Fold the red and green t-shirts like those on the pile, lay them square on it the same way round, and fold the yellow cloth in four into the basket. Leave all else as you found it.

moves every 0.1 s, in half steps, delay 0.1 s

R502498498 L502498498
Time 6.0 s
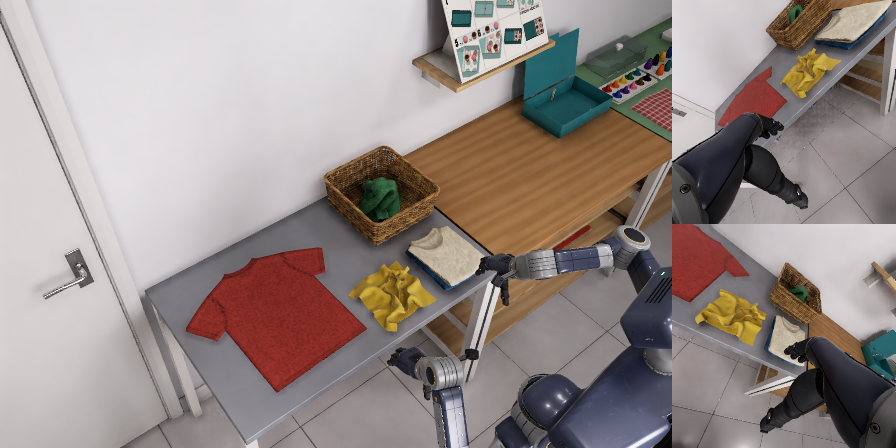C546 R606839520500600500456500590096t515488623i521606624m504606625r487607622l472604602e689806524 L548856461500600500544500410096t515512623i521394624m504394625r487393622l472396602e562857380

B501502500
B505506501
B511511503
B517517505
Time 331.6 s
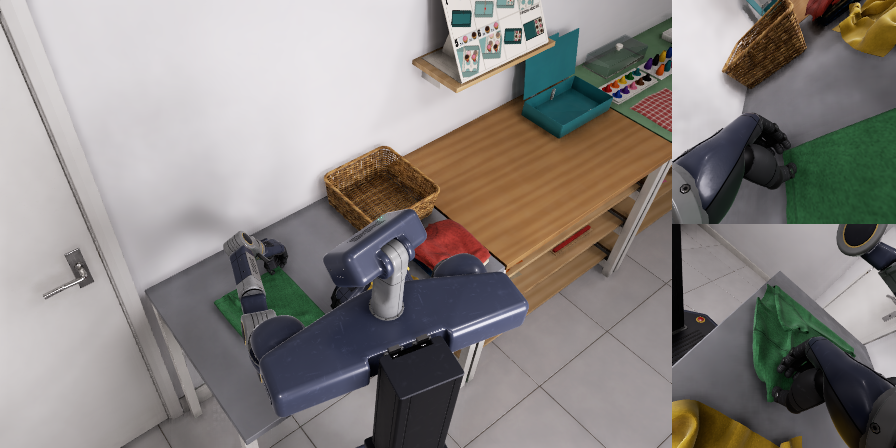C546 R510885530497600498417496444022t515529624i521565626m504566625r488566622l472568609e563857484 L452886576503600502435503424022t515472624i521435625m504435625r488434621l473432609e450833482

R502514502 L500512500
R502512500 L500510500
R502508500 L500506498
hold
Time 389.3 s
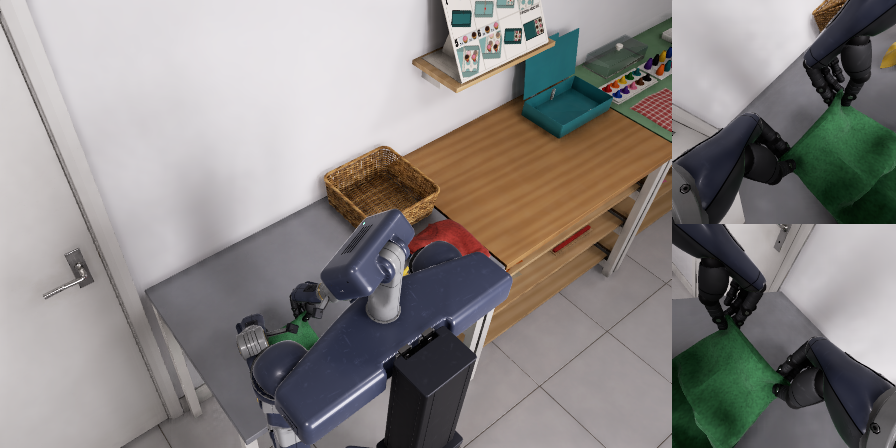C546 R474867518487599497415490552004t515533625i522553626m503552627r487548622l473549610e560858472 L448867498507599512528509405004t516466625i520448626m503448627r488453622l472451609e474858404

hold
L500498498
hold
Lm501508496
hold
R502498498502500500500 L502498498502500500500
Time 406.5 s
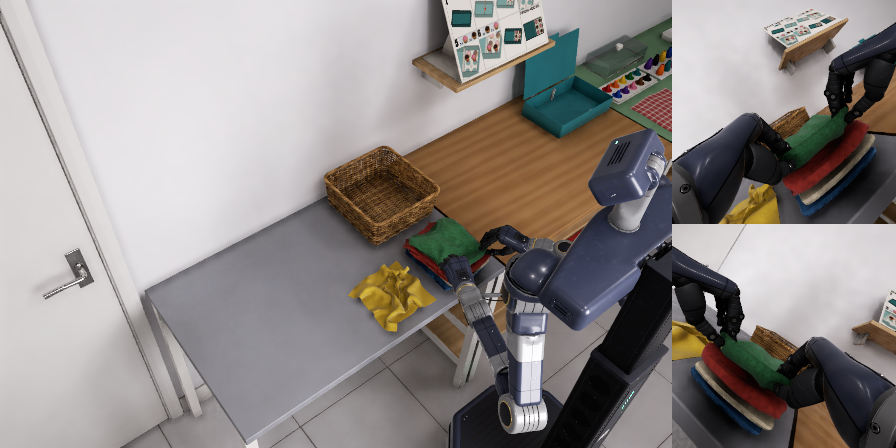C546 R616867578438573528439432540016t515532624i521561626m504564627r486563622l471563611e713844495 L590867560493573568519568429015t516469624i521441627m504438626r487441622l470437610e609845430

R500500498498500498500t500486501i500516499m500513499r501513499l501513499 L502500498498500500500t499512500i500482497m500485499r501487500
Rt500493500i500508499m500506499r501506499l501506499 L502500498496500500500t500507500i500490498m500493499r500490500l501493499
R502498498498500496500i500502500m500503500l501503499 L502496498t500502500i500497500l501496499
R502498498498500496500i500499500 L502496498498500500500
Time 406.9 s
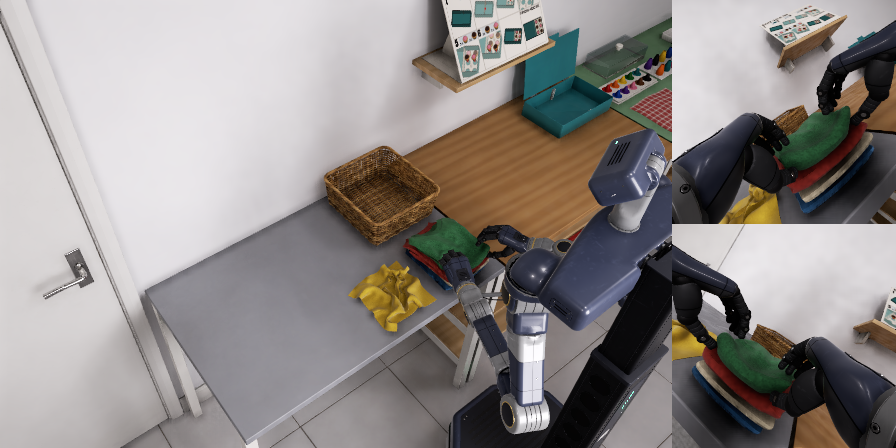C546 R616867578439575527437434541035t515522624i521572625m504572626r487572621l472573609e712844495 L590867559494574567519566428036t515478624i521428625m504428625r487429622l472428609e610845430

R502498498498500498500 L502498498496500500500i500501500
R502496498498500498500 L502498498
R502496498 L502496498
R500496498 L502496498498500498500
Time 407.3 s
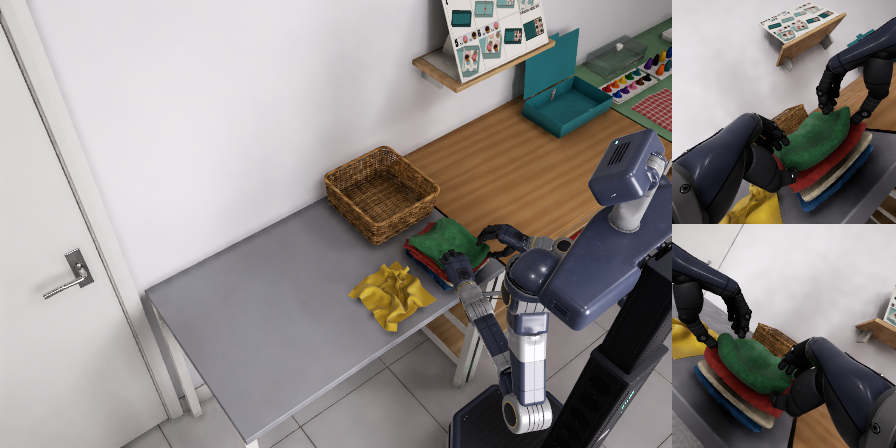C546 R616866578441576527436436542035t515522624i521571626m504571626r487572621l473574609e711844494 L590866559494575565519565427035t515478624i521429625m504428625r487428622l473426609e611845430

hold
R502498500
R502498500 L500498500
hold
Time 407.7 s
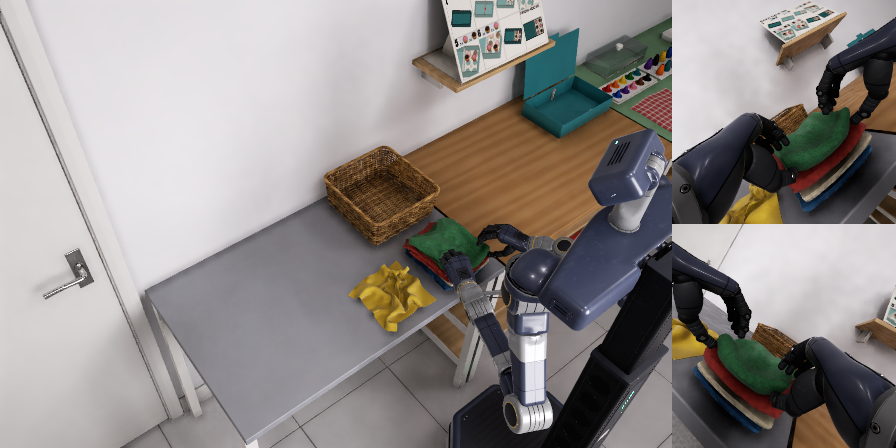C546 R616866578441576527436436542035t515522624i521571626m504571626r487572621l473574609e711844494 L590866559494576565520564426035t515478624i521429625m504428625r487428622l473426609e611845430

hold
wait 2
R502498498498500498500 L502498498498500500500
R502496496498500496500 L504496496496500500500
R504492492496498494500 L508492494494500500500
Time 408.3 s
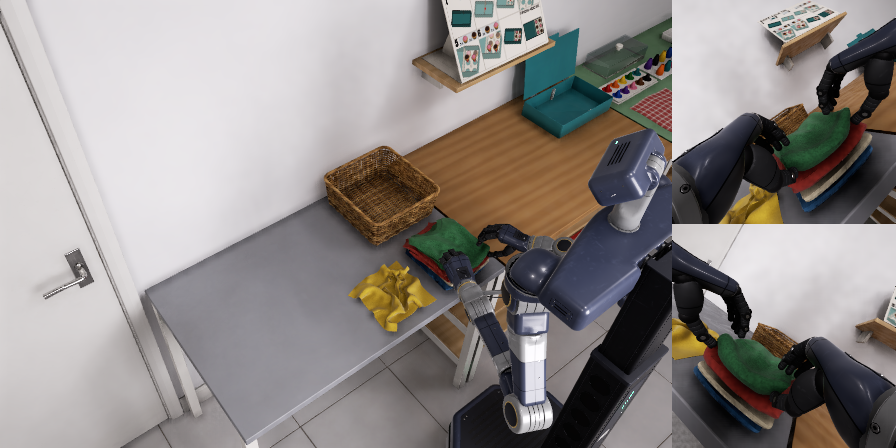C546 R616866577442577526435437543035t515522624i521571626m504571626r487572621l473574609e710844493 L591866559494577564520564425035t515478624i521429625m504428625r487428622l473426609e612845430

R508488488494498494500 L508488492492500500500
R509484486494500492500 L510486490490500498500
R509482486494500492500 L510482488490500498500
R508482488494500492500 L508480488490500498500
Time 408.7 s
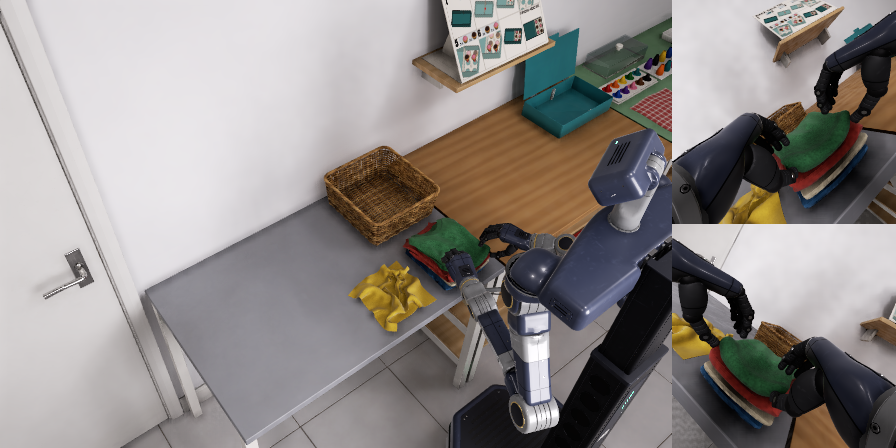C546 R618863575446581523432442545035t515522624i521571626m504571626r487572621l473574609e707842490 L592863557495581559520559421035t515478624i521429625m504428625r487428622l473426609e617845431

R508480490494500492500 L508480490492500498500
R506480490496500494500 L508480490492500498500
R506480490496500494500e496498498 L508480490492500498500
R506480492496500494500e502502504 L506480492494500498500
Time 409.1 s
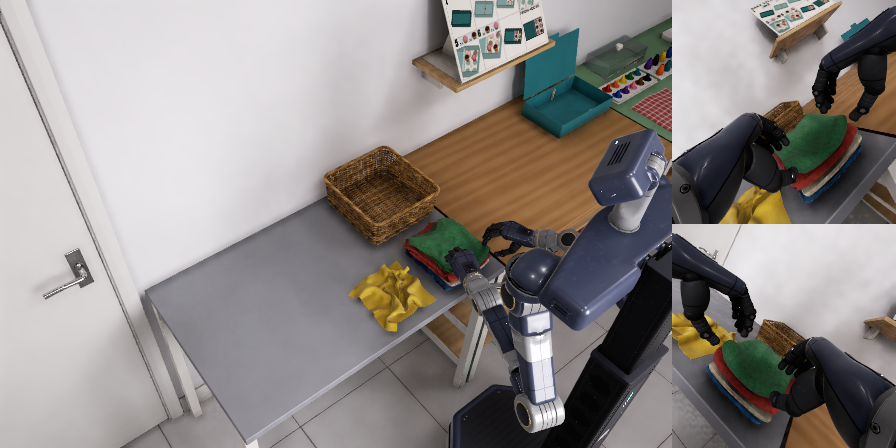C546 R619859572451585520429448547035t515522624i521571626m504571626r487572621l473574609e705841488 L594859554496584554521553418035t515478624i521429625m504428625r487428622l473426609e620846432

R504482496498500496500e502504506 L506482494496500498500
R504488496498500498500e500502504 L504488496496500500500
R502492498e498500502 L502492498
hold
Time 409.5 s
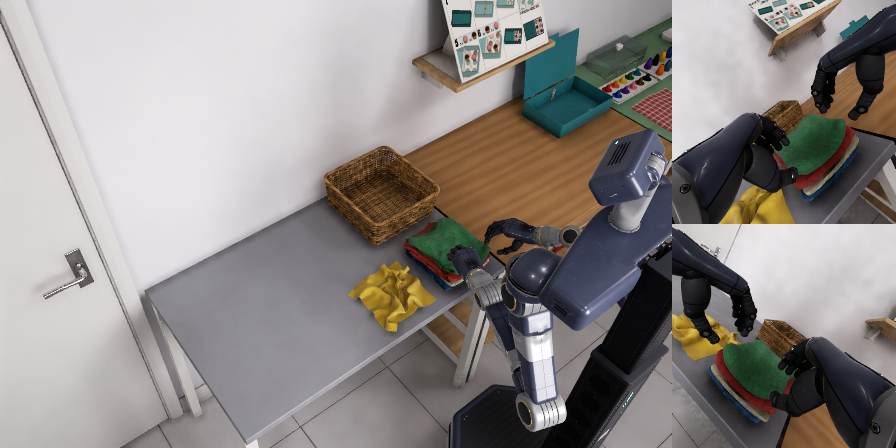C546 R621856571453586518427451548035t515522624i521571626m504571626r487572621l473574609e705841489 L595856553497586551522550416035t515478624i521429625m504428625r487428622l473426609e620846433

hold
hold
hold
Re516506511
hold
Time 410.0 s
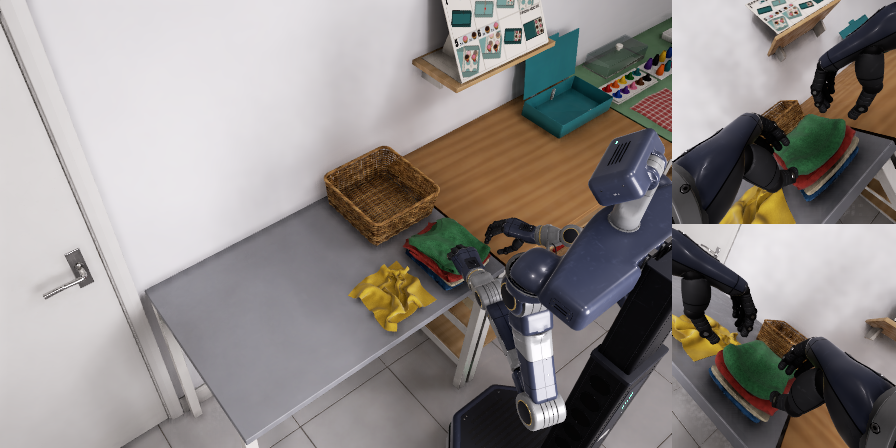C546 R620856571453586518427451548035t515522624i521571626m504571626r487572621l473574609e706842489 L595856553497586551522550416035t515478624i521429625m504428625r487428622l473426609e620846433

hold
hold
hold
B500501500
B501507500
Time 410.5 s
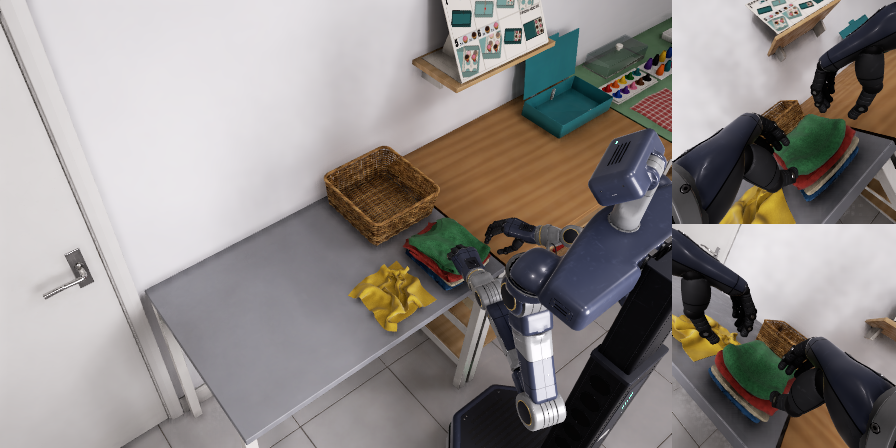C546 R620856571453586518427450548035t515522624i521571626m504571626r487572621l473574609e707842490 L595856553497586551522550416035t515478624i521429625m504428625r487428622l473426609e620846433

B501516500
L496500498 B502525500
B503534499
B504542499
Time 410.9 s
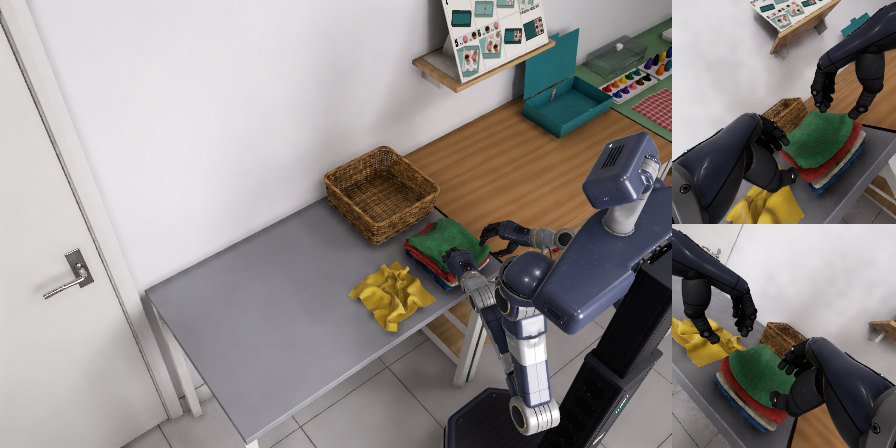C546 R612856566453586518428450548035t515522624i521571626m504571626r487572621l473574609e698842485 L587856548497586551522550416035t515478624i521429625m504428625r487428622l473426609e611846428

B504549499
B505555500
B505560499
B505563499
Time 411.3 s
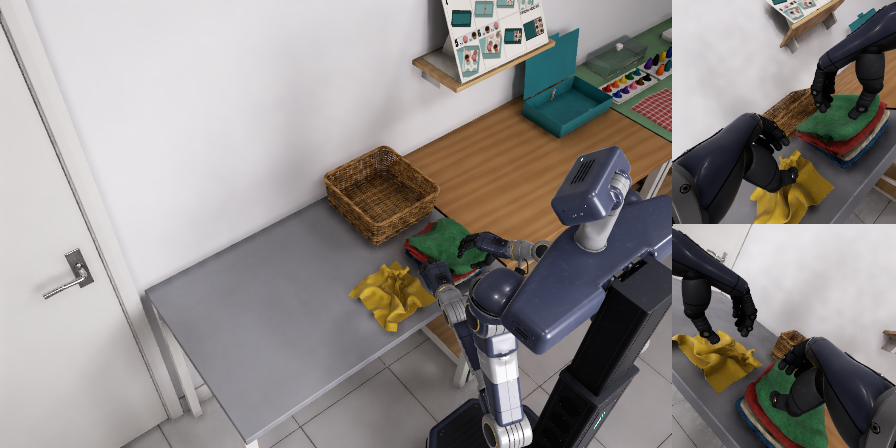C546 R589856552453586518428450548035t515522624i521571626m504571626r487572621l473574609e678842472 L563856534497586551521550416035t515478624i521429625m504428625r487428622l473426609e591846415

B506565499
B506566499
B506566499
B506564499
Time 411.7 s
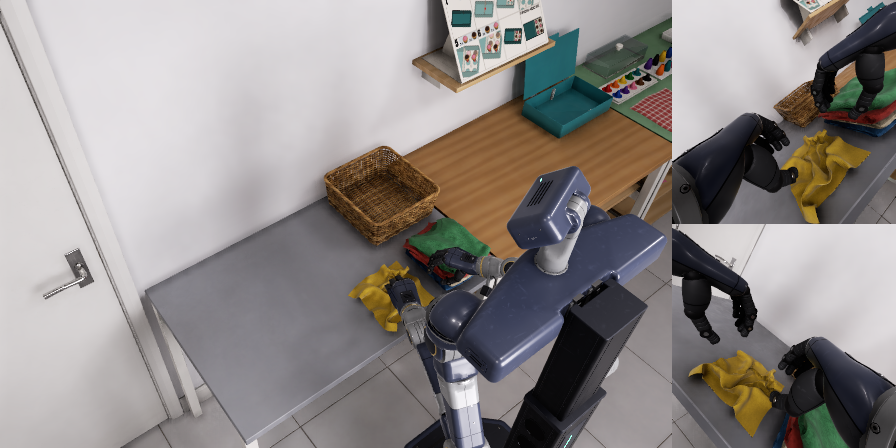C546 R567856539453586518428451548035t515522624i521571626m504571626r487572621l473574609e653842457 L541856521497586551521550416035t515478624i521429625m504428625r487428622l473426609e566846401

B505561499
B505557500
B504551500
R504500500 B504544499
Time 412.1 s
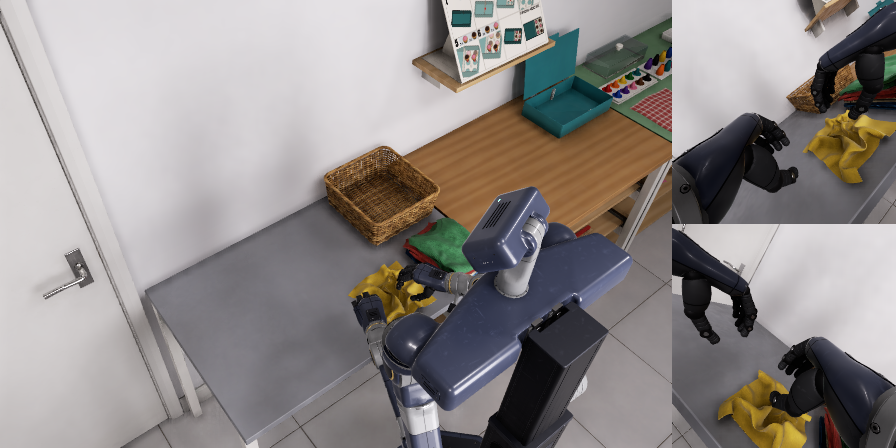C546 R545856526453586519428451548035t515522624i521571626m504571626r487572621l473574609e631842444 L519856508498586551521550416035t515478624i521429625m504428625r487428622l473426609e544846388

B503537499
B503529500
B502519500
B501510500
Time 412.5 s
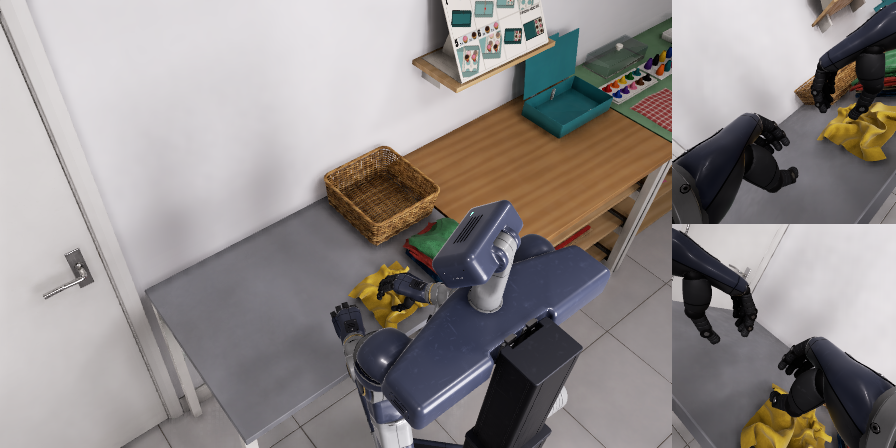C546 R533856519453587519428451548035t515522624i521571626m504571626r487572621l473574609e620842437 L508856501498586551521550416035t515478624i521429625m504428625r487428622l473426609e533846381

hold
hold
hold
hold
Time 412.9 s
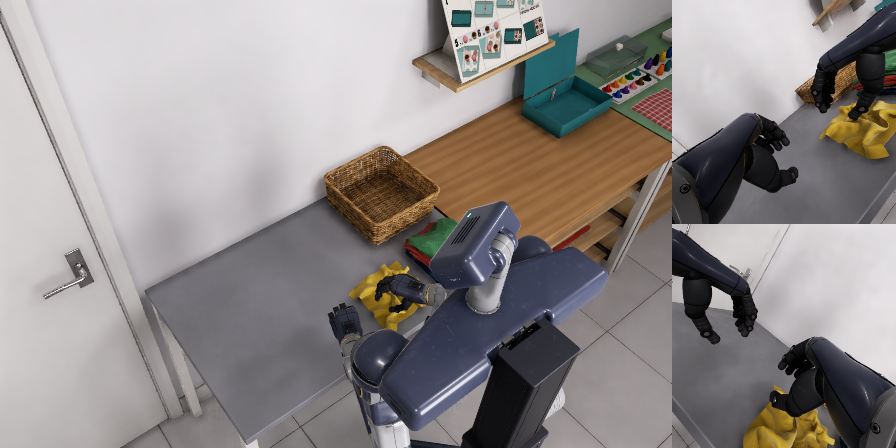C546 R534856519453586519428450548035t515522624i521571626m504571626r487572621l473574609e619842437 L508856501497586551521550416035t515478624i521429625m504428625r487428622l473426609e532846381

hold
R498500502500498498500t500504500i500495500m500495500r500496500l500496500 L502500498498502500500t500495500i500504500m500503500r500505500l500504500
R498500510498494496500t500505500m500494500l500495500 L506500500494504498500i500505500m500504500l500505500
R491500520498488494500t500505500i500494500m500494500r500496500l500495500 L510500502490506498500m500504501
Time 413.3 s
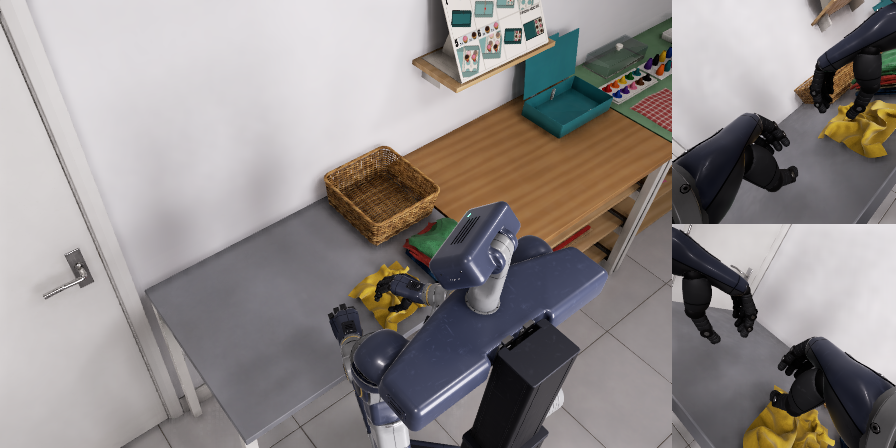C546 R533856520454587517426452547028t515525624i521568626m504567626r487569621l473571609e618844439 L509856501499587549520548415028t515475624i521432625m504431625r487432622l473430609e532847382

R487500528496482490500t500504500r500496500l500496500 L514500505486508497500t500497499m500500501
R485504535495476486500t499500500i500499500l500497500 L520502507482512497500t500491498i500504499m500501499
R482504539497474486500t500505499i500496499m500498499 L524506509480516497500t499500500i500501500m500502500
R480506541497474484500t500502500i500499500m500500499r500499500 L526510511482518497500t500502501i500499500
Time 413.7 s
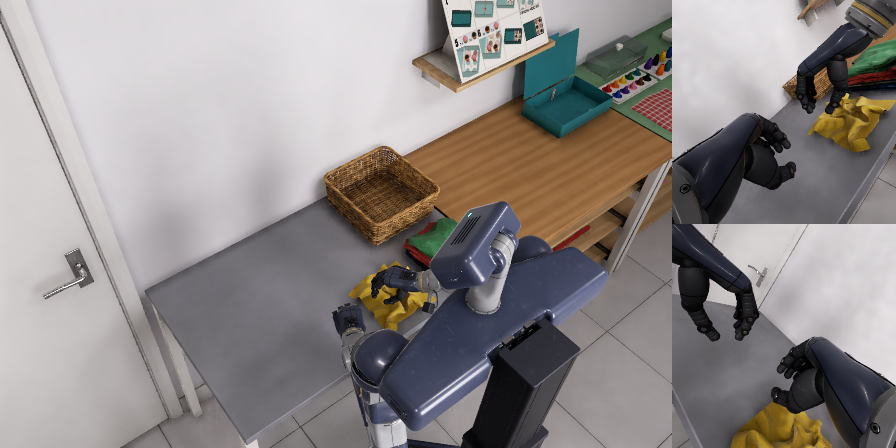C546 R530857527460591508415460535021t515528624i521564625m504564625r487565621l473567609e613855460 L513857502504593538513537408019t515469623i521436625m504433625r487433622l473431609e528852390

R480508541497474484500t500504499i500497499m500499499 L530512513482518499500t500504501
R478512539499472484500t500508498i499495499m500498500 L531514515482520503500
R478514539499472484500t500499500i500501500m500500501 L533516517484520505500
R476516541501474484500t500497501 L537520521486522507500
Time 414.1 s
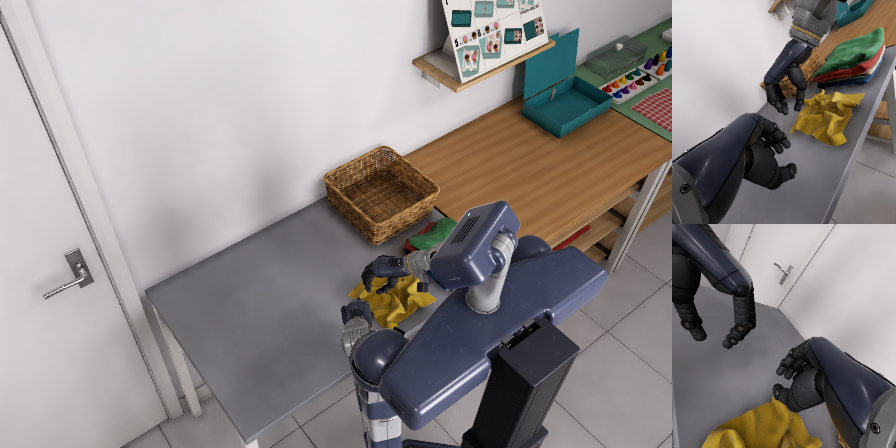C546 R525860536472596499405473517012t515534623i521560624m504562625r487565621l473567609e607858485 L519861505507597524499524403024t515472624i521433625m504434626r487433622l473431609e524856401

R476518541503474486500 L539522526488524510500
R476524539505476486500m500501500 L541526528490526510500
R477530537505476486500 L543530530492528512500
R479536533504478488500 L545534530493528514500
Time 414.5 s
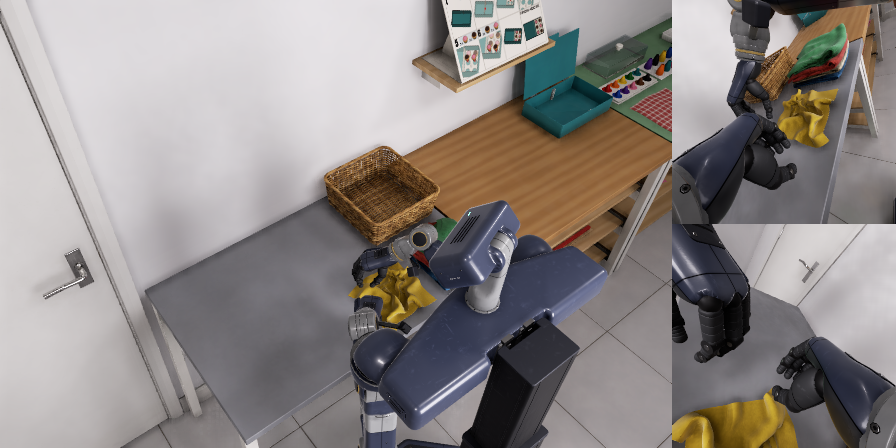C546 R520867546485599497401485495019t515530624i521564625m504564625r487565621l473567609e603855503 L529868512502599514475514404024t515472624i521433625m504434626r487433622l473431609e521858412

R479540529504480488500 L543534530495528514500
R481542527504482488500 L543536530497526514500
R483540525504484490500 L543536530499526514500
R485538521504486492500 L539532526502524512500
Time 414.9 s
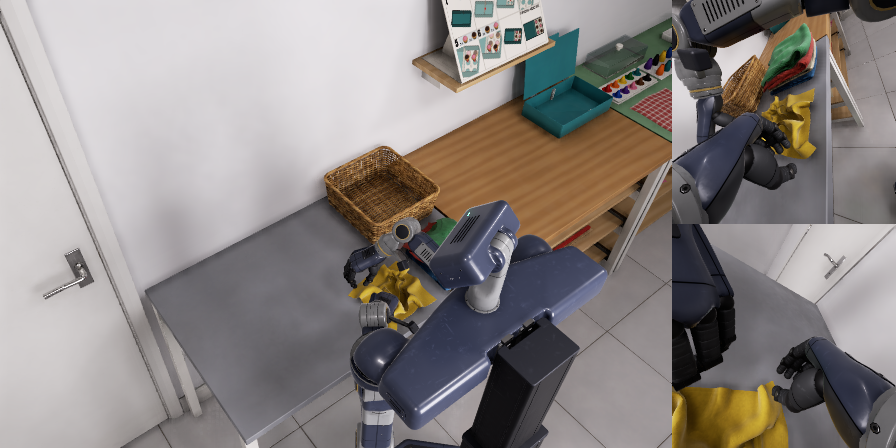C546 R516875551493600498402493483019t515530624i521564625m504564625r487565621l473567609e599852512 L537875518495599512458509410024t515472624i521433625m504434626r487433622l473431609e520859420

R487532518504488494500 L531526521502522510500
R490522512502492496500 L521520515502516508500
R494512506502496498500 L514512509502508506500
L508504502
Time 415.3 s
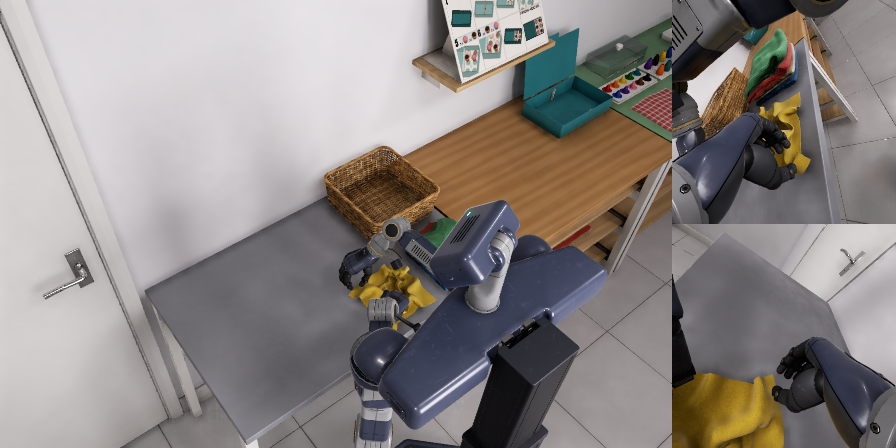C546 R514881555497600499403497476019t515530624i521564625m504564625r487565621l473567609e597850516 L542880522490599513446506416024t515472624i521433625m504434626r487433622l473431609e520859424

R500500498
hold
hold
R500502500 L498504500
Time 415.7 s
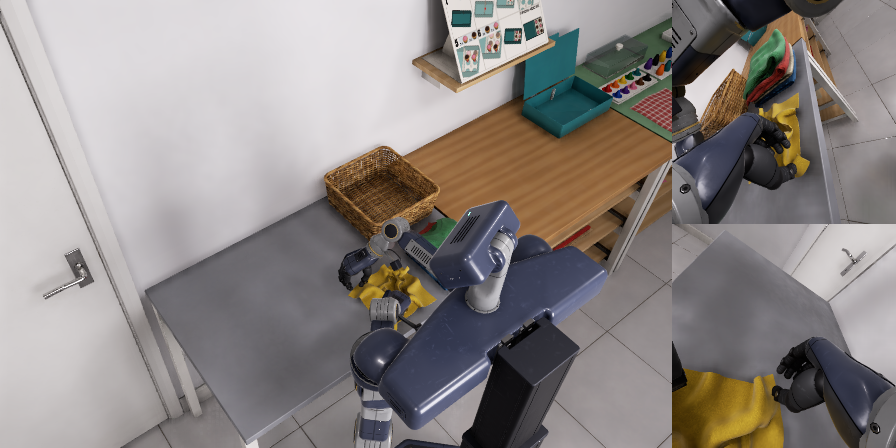C546 R514881555497600499403497476019t515530624i521564625m504564625r487565621l473567609e597850516 L542880522490599514446506416024t515472624i521433625m504434626r487433622l473431609e520859424

R500506500 L498508500
R500510498 L500512498502502500500
R502514498 L500514498
R502516498 L500514500
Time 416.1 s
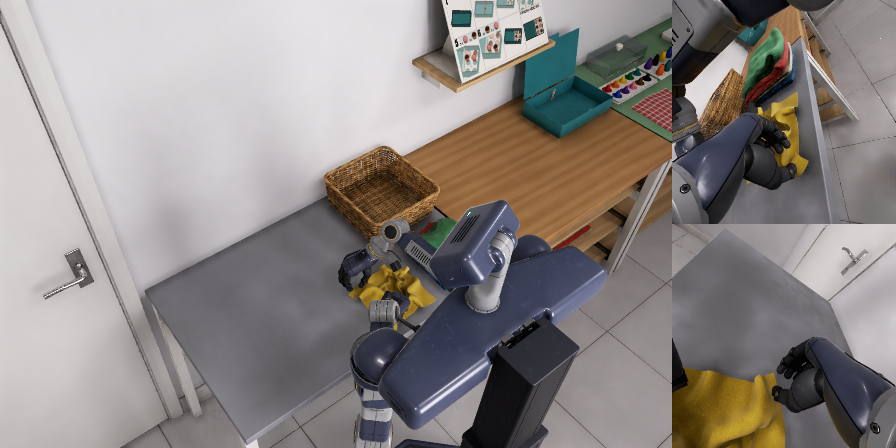C546 R514883555497600499403496477019t515530624i521564625m504564625r487565621l473567609e597850516 L542882523490598515446507416024t515472624i521433625m504434626r487433622l473431609e520859423

R500516498 L500516500
R500516498 L500516500
R500514498 L500516500500500498500
R500512498 L500512500
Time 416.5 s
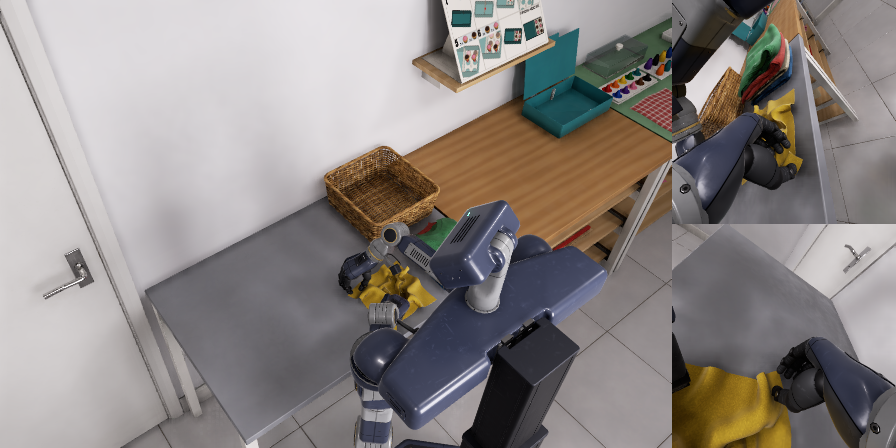C546 R514887555497600499403496477019t515530624i521564625m504564625r487565621l473567609e597850515 L542886523490599514446507416024t515472624i521433625m504434626r487433622l473431609e520859422

R500508498 L498508498
L500504498
hold
hold
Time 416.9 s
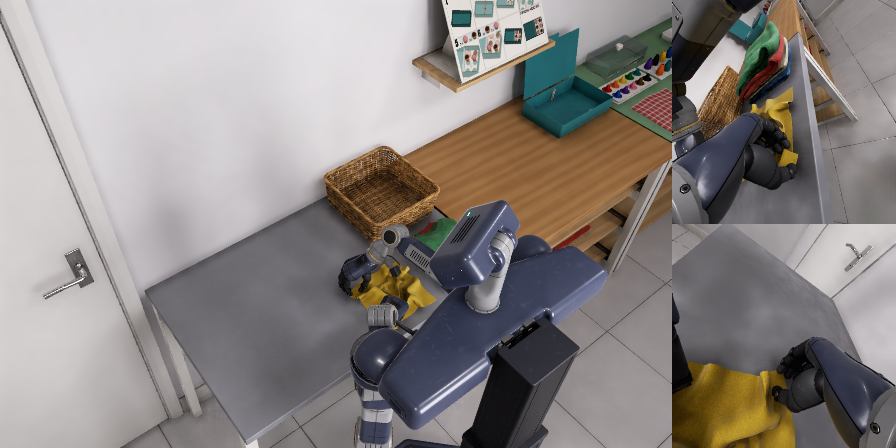C546 R514888555497600499403496477019t515530624i521564625m504564625r487565621l473567609e597850515 L542887523491599514446507416024t515472624i521433625m504434626r487433622l473431609e520859422

hold
L500498498t500495500i500504500m500506500r500506500l500505500
hold
Lt500495500i500504500m500506499r500506500l500505500
Lt500496500i500504500m500506499r500506500l500505500
Lt500496500i500504500m500505500r500506500
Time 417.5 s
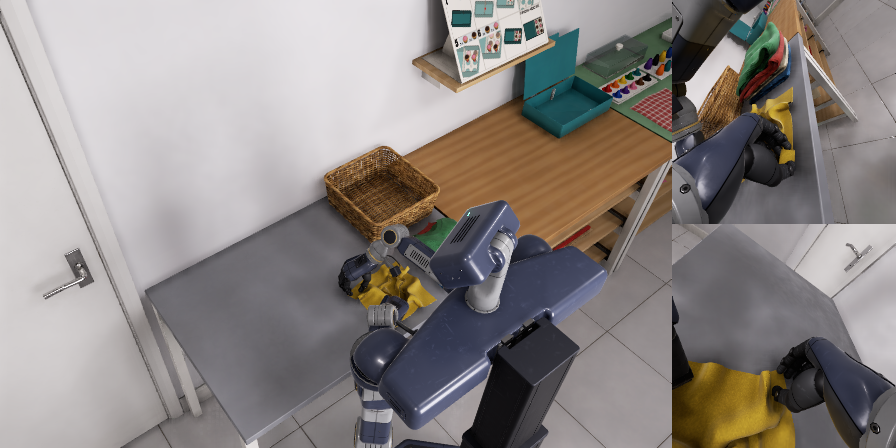C546 R514888555497600499403496477019t515530624i521564625m504564625r487565621l473567609e597850515 L542887523491599514446507416013t515467624i521438625m504441625r487439622l472437609e520859422

Lt500496500i500504500m500505500r500506500l500505500
Lt500495500i500504500m500505500r500506499l500505500
Lt500495500i500504500m500505500r500506499l500505500
Lt500495500i500505500m500505500r501506500l500505500
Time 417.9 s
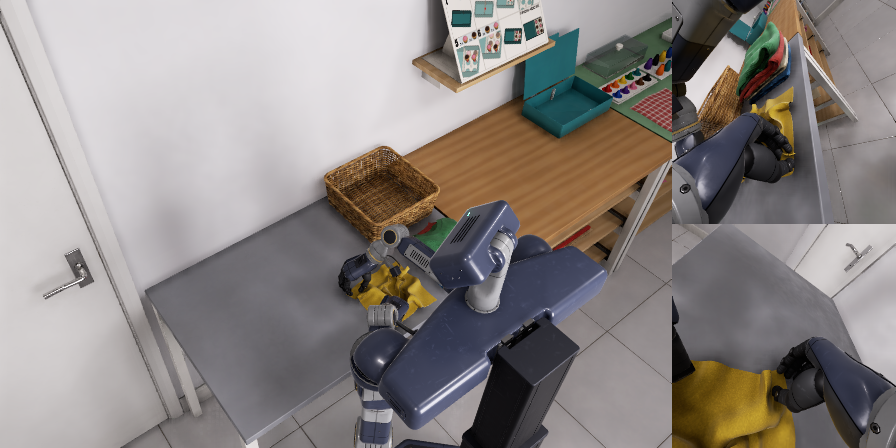C546 R514888555497600499403496477019t515530624i521564625m504564625r487565621l473567609e597850515 L542887523491599514446507416002t515462625i521443625m504447625r487447622l472443609e520859422

Lt500495500i500505500m500505500r501505500l500505500
Lt500493500i500506500l500505500
Li500507499r500501500
Lt500495498
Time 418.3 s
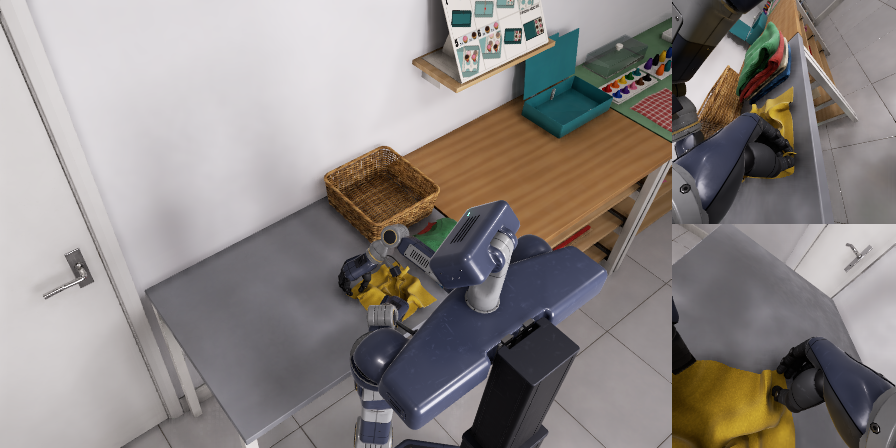C546 R514888555497600499403496477019t515530624i521564625m504564625r487565621l473567609e597850515 L542887523491599514446507416000t515461626i521446627m503449627r488453621l472450609e520859422

Lt500486496i499509497m501506497
Lt501479493i499511496m501508496
Lt502474491i498513495m501508496
hold
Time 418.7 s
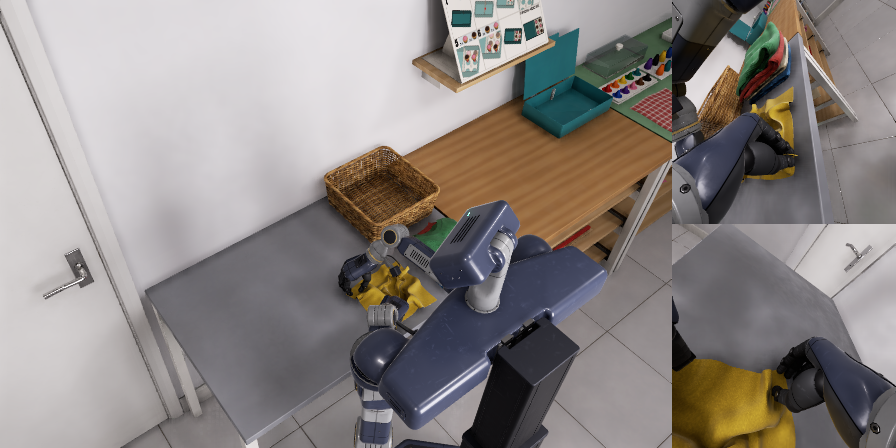C546 R514888555497600499403496477019t515530624i521564625m504564625r487565621l473567609e597850515 L542887523491599514446507416000t515460626i520447626m503450627r488453622l472451609e520859422

Lt501475491
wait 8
R500502498
R500504498
R500506498
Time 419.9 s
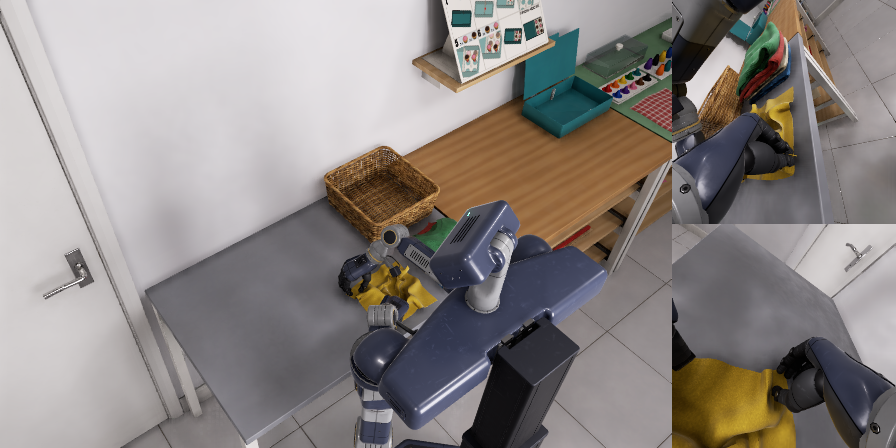C546 R514889555497600499403496477019t515530624i521564625m504564625r487565621l473567609e597850515 L542887523491599514446507416000t515460626i520447626m503450627r488453622l472451609e520859422

R500506498
R500506498
R500508498
hold
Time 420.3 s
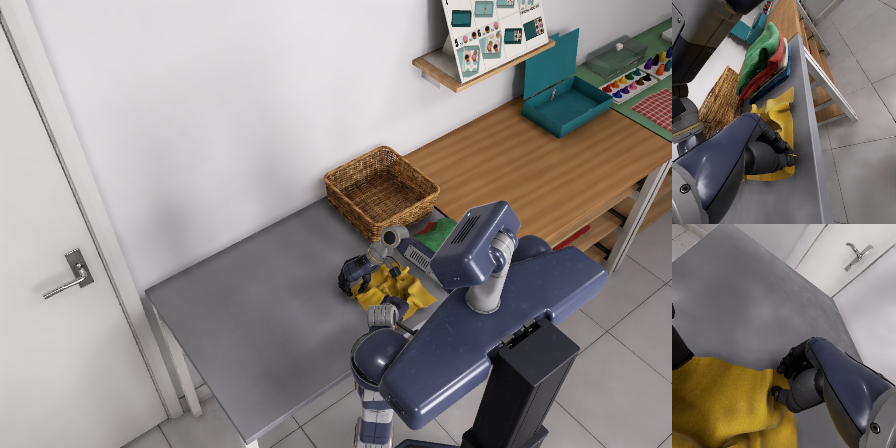C546 R514889555497600500403497477019t516530624i521564625m504564625r487565621l473567609e597850515 L542887523491598515446507416000t515460626i520447626m503450627r488453622l472451609e520859422

hold
Rt499500501
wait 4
R502508498t499506500i500496500m500495500r500496500l500495500
R504508498
R506508498t499507499i500496500m500494499r500496500l500495500
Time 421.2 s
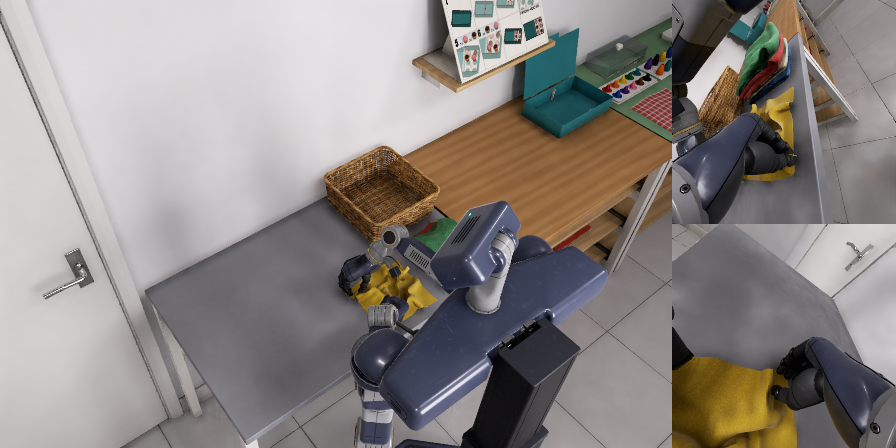C546 R514889555497600500403497477012t515534625i521561625m504560626r487562621l472563609e597850515 L542887523491598514446507416000t515460626i520447626m503450627r488453622l472451609e520859422

R506506498t500506499i500496500m500494499r500496500l500495500
R506506498t500505500i500496500m500495500r500496500l500495500
Ri500495500m500496500r500496500l500495500
R506504496t500503500i500495500m500496500r500495500l500495500
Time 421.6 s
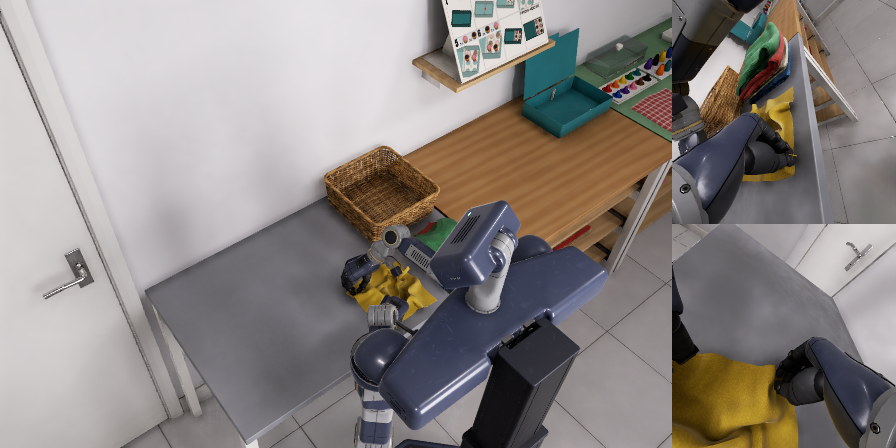C546 R515889556497600499403496477000t515540624i521556625m504554625r487557621l472557609e597851514 L542887523491598514446507416000t515460626i520447626m503450627r488453622l472451609e520859422

R506504498t500505500i500495500m500495500r500495500l500495500
Rt501505500i500495500r500495500l500495500
R504504498i500494499m500495500r500495500l500495500
Rt501504499i499497499m500499500r500495500
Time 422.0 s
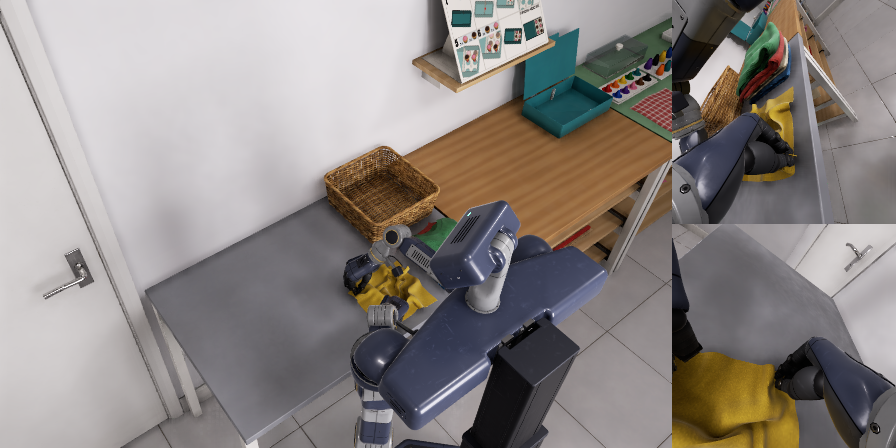C546 R516889556496600499403496477000t515543625i522552626m504549626r487550622l472550609e598851514 L542887523491598514446507416000t515460626i520447626m503450627r488453622l472451609e520859422

R502506498t501510496i499493497m500497498
Rt502517493i499490496m501495497
Rt503519493i499490496
hold
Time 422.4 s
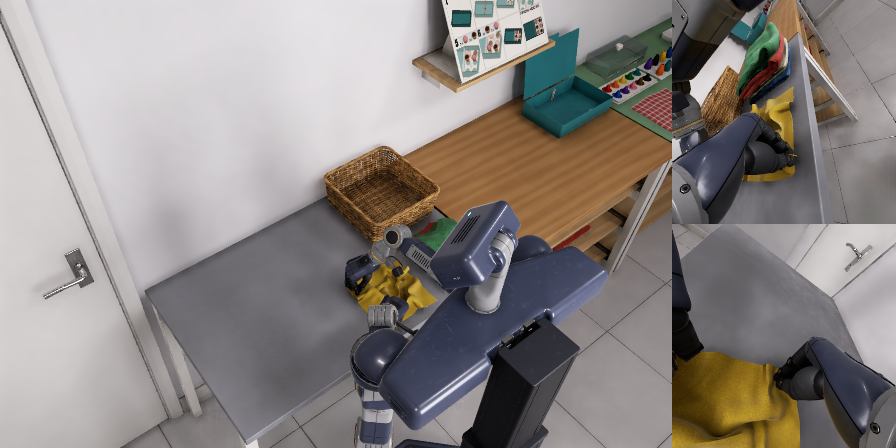C546 R516889555496600499403496477000t514544624i522549625m504548625r487547621l472548609e598851514 L542887523491598514446507416000t515460626i520447626m503450627r488453622l472451609e520859422

hold
R500500498i498491496 L500496500
R500496498 L500490498
R500484500t503519493 L498482498
R498472500m500495498 L498476496500500502500
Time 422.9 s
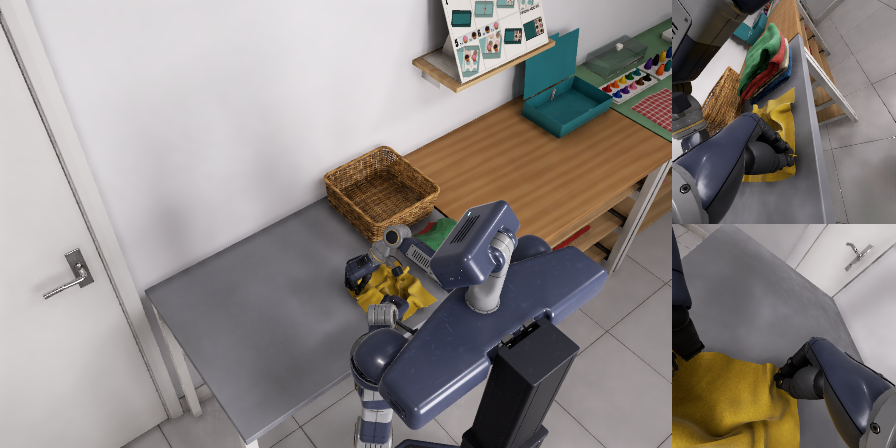C546 R516888556497600499403497477000t513543625i521549625m504548625r487547621l472548609e598851514 L542885523491599514446507416000t515460626i520447626m503450627r488453622l472451609e520859422

R496466500500500500500 L496470496
R494464498 L496466496500498500500
R492462500498502500500 L494466496498496500500
R488462504500504500500t502500500i500501500m500502500r500504500l500502500 L492468496498496500500
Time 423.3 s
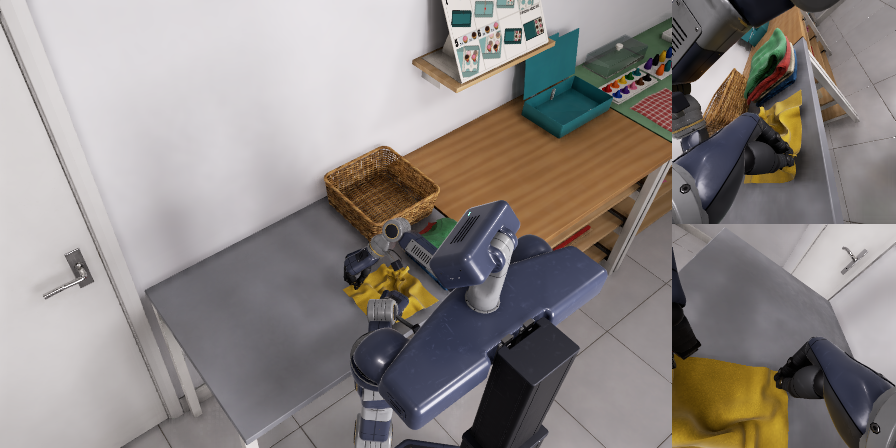C546 R514880556497600499403496477000t513544625i521549625m504548625r487547621l472548609e596849517 L540878522490599514447506415000t515460626i520447626m503450627r488453622l472451609e520858424

R484464505500508500500l501504500 L490468498496496498500
R482466503500510498500t502500499 L488468496496494496500
R482468505500512500500 L486470493496492496500
R480470507500512500500t502503499l500501500 L486472493496492496500
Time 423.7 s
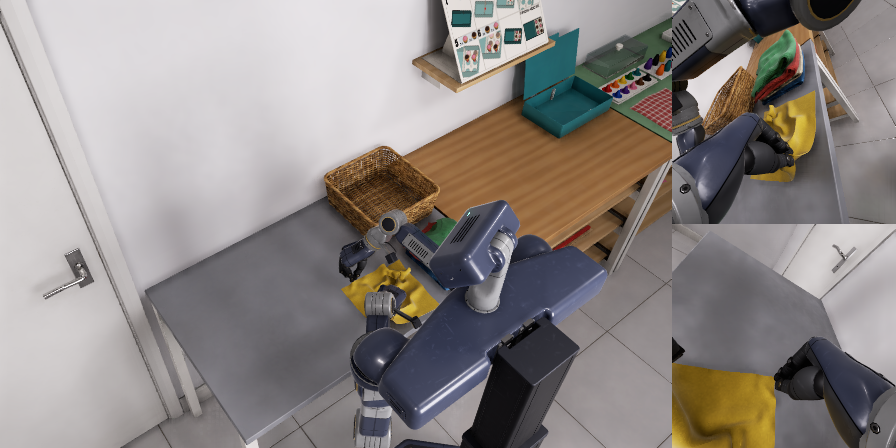C546 R511873557497600499401497484000t513541625i521549625m504550625r487551621l473552609e594847520 L538872522492599511451505413000t515460626i520447626m503450627r488453622l472451609e520858427

R480474507500512500500t502505499i501500500 L488476496496494496500
R482478507500512500500 L488480496496494496500
R488484506502508500500t501503499i500501500 L492486496496496496500
R492490502502506500500t501502499i500502500 L496492498498496498500
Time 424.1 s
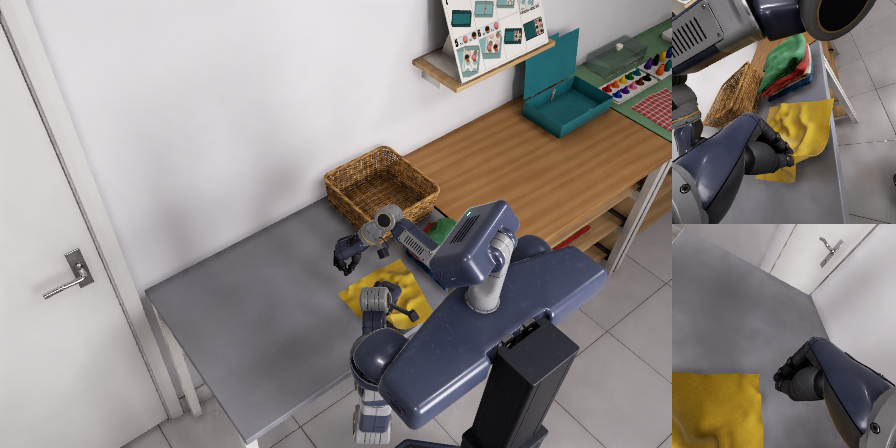C546 R507868559497600499400497492000t513541625i521549625m504550625r487551621l473553609e591845522 L536868521495600508455504411000t515460626i520447626m503450627r488453622l472451609e519858430

L498496498
Rt501503499 L500498498500500500500
hold
L500500498
